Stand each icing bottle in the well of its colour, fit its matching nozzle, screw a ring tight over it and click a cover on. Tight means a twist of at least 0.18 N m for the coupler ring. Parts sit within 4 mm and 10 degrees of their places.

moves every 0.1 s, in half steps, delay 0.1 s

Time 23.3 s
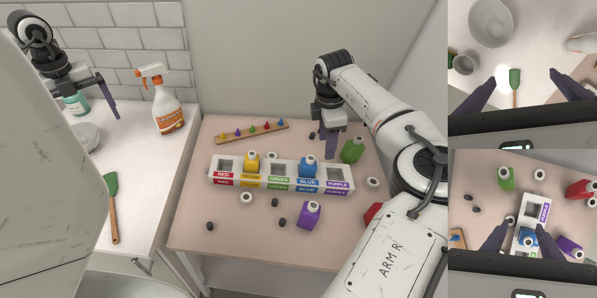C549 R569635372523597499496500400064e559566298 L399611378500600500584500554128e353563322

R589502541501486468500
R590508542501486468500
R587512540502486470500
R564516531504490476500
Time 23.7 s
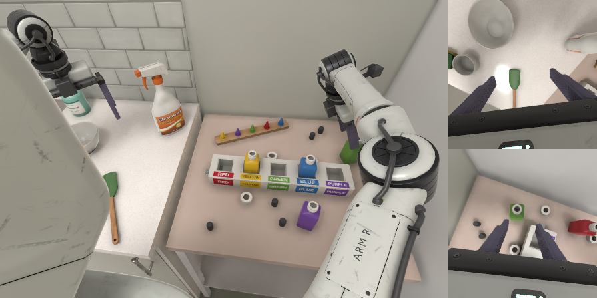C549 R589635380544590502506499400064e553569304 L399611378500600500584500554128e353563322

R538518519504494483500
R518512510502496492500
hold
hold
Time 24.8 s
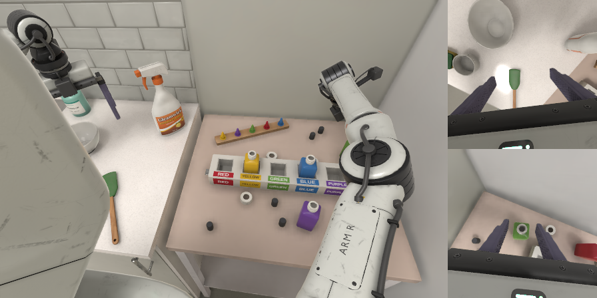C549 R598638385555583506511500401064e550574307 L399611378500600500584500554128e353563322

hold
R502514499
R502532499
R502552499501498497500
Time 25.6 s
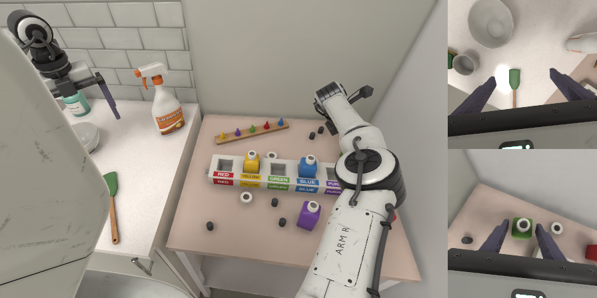C549 R599652385556583507512500401064e551580307 L399612378500600500584500554128e353563322

hold
hold
R500498500501500502478
hold
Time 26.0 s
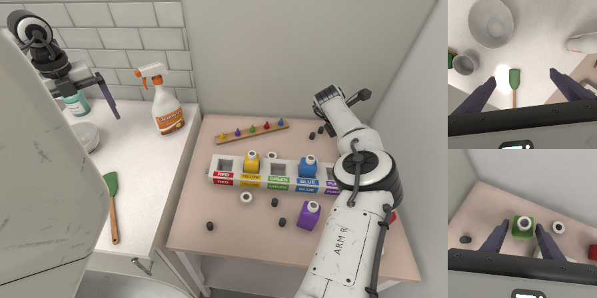C549 R599654385556583507512500401064e550581307 L399611378500600500584500554128e353563322

R500500500
hold
hold
hold
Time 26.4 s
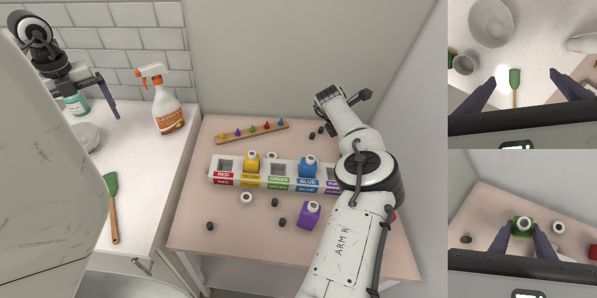C549 R599653385555583507512501401045e551581307 L399611378500600500584500554128e353563322

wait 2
R500482500
R500458500
R497424499500504500500
R491402496500508500500
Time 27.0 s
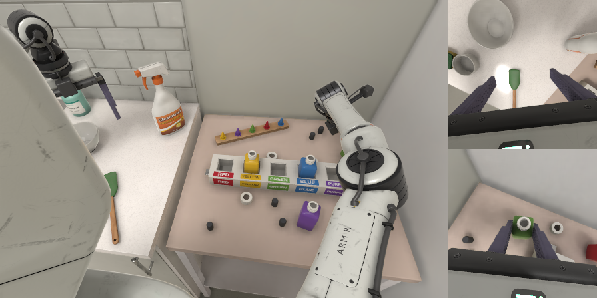C549 R599650385555583507512500401045e551579307 L399612379500600500584500554128e353563322

R475396494500508500500
R458402489499508498500
R435418484499508498500
R418438478500510500500
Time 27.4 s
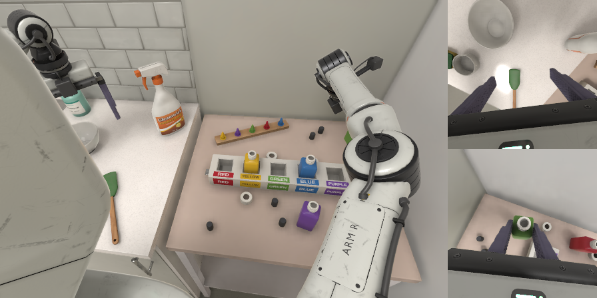C549 R593628383556583504506500400045e550568306 L399611378500600500584500554128e353563322

R406460474500510500500
R398480472498508501500e483464496
R395494472498508501500
R393500473500510500500
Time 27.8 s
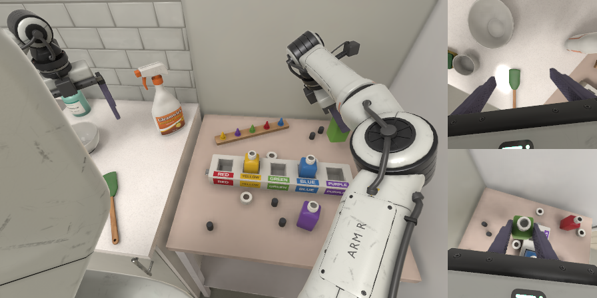C549 R573618378556583500500500400045e548559304 L399611378500600500584500554128e353563322

R393504473500510500500
R393508473498508501500
R398520472498508501500
R406538474500508500500
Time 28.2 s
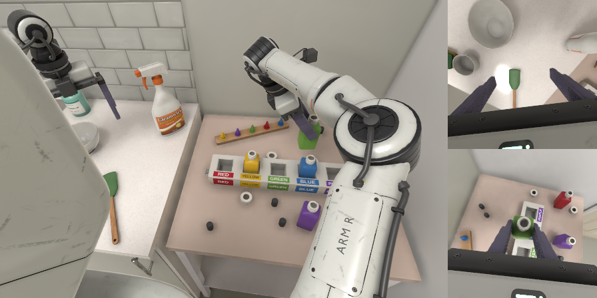C549 R550619372556583496493500400045e541556306 L399611378500600500584500554128e353563322

R437566483500508500500
R467584492499508503500
R489576497499506503500
R499550498500504500500
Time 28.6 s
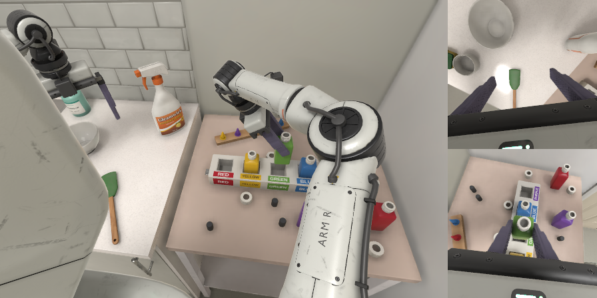C549 R535632368556583493487500401045e536561311 L399611378500600500584500554128e353563322

R500524500
hold
hold
hold
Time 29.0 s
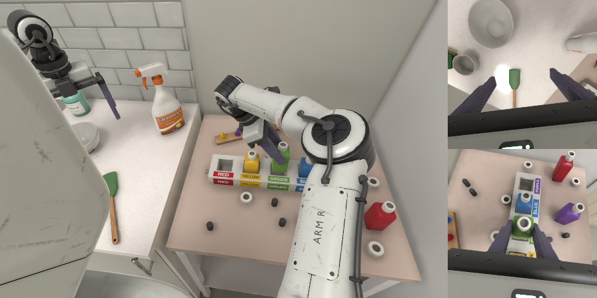C549 R535639368555583492485500401045e535565312 L399611378500600500584500554128e353563322

hold
hold
R500496500
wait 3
R500504500
R500512500
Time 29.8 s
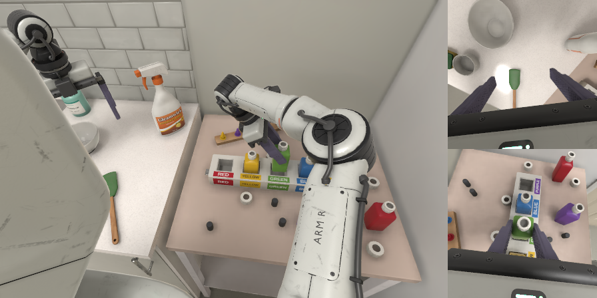C549 R535639368555583492485500401045e536565312 L399612378500600500584500554128e353563322

R499522498
R499530498
R500534500
R500534500
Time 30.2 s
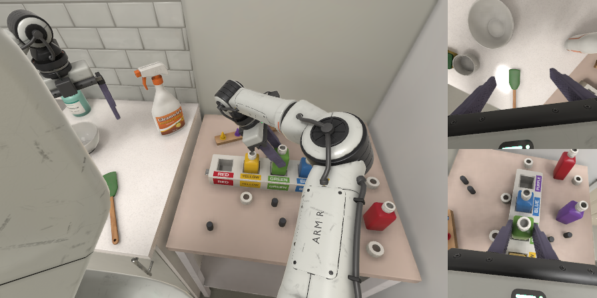C549 R535644368555583492485500401045e535567313 L399611378500600500584500554128e353563322

R500532500
R500530500500500500519
R500516500
hold
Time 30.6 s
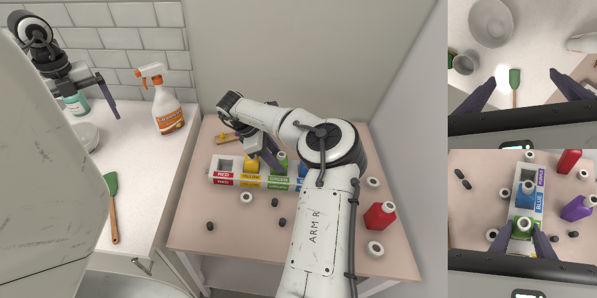C549 R535651368555583492485500401045e535571314 L399611378500600500584500554128e353563322

R498498501
hold
hold
hold
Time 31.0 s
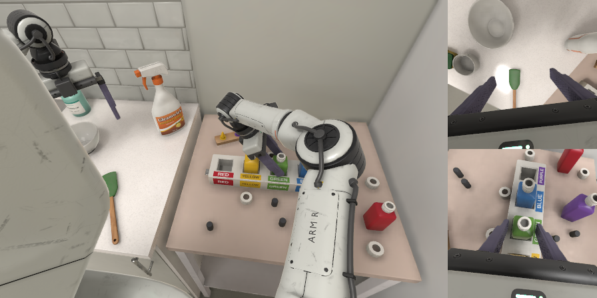C549 R535652368555583492485500401064e535571314 L399611378500600500584500554128e353563322

hold
R500484500e501484494
R500462500501500502500e503472493
R501436497502504506500
R504420491501508513500
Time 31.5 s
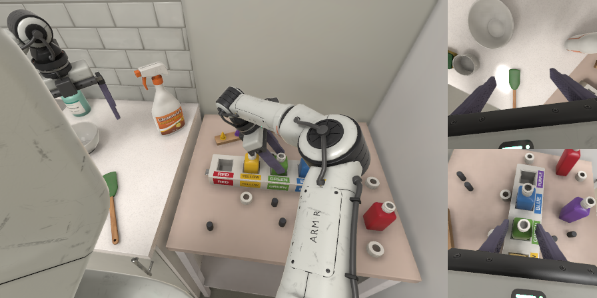C549 R535646368555583492485500401064e535568313 L399612378500600500584500554128e353563322

R514428465503510519500
R522448437504512521500
R529470418505514523500
R531486410505514523500
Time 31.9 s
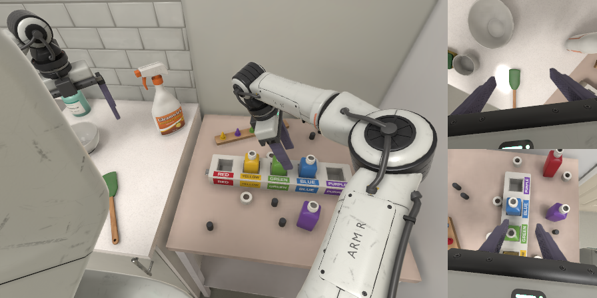C549 R538632359541591491477501403064e547559304 L399612378500600500584500554128e353563322

R531498407505514523500
R531506407505514523500
R531516410504514521500e577520404
R526524417504514521500
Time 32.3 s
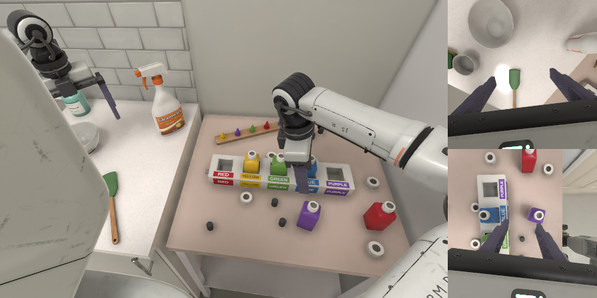C549 R545632339524597493467501405064e569559284 L399611378500600500584500554128e353563322

R519530443503510517500
R511530472502506511500
R503520489500504504500
hold
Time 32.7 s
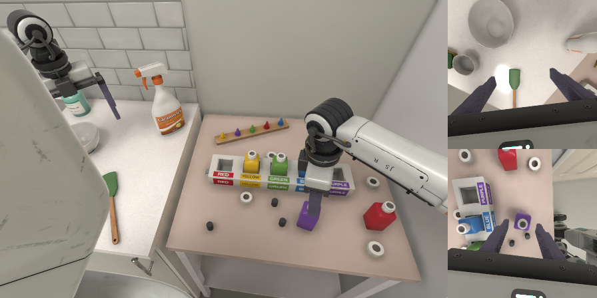C549 R548638328513599495461500408064e579566268 L399611378500600500584500554128e353563322

hold
hold
R502514499
R502532499
R500550500
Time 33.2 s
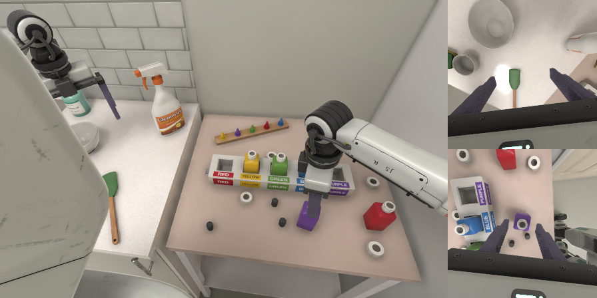C549 R548639328513599495461500408064e579567268 L399611378500600500584500554128e353563322

R500560500
R500554500500502500500
R500538500
R500518500
